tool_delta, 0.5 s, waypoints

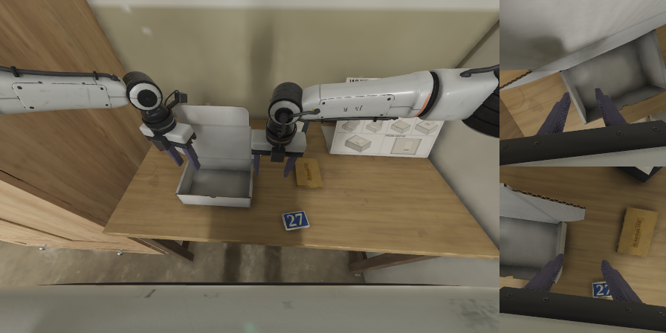R 70 440 314, 0 100 10, 100 1 -7, 83. L -206 437 345, 6 100 5, 95 -4 -31, 55. Base. Head 0 53. Camera 561, 0 80 61, 100 0 0

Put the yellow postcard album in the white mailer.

R534616510500516502545 L493453488501497543500 B500500500
